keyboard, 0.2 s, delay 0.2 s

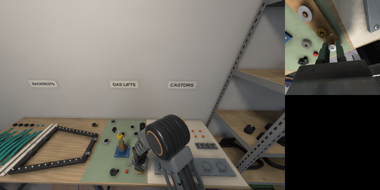R -15 725 314, 0 100 0, 91 1 -40, 21. Base. Camera 766, 0 49 87, 100 0 0

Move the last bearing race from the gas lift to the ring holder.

> f2 w1 x21
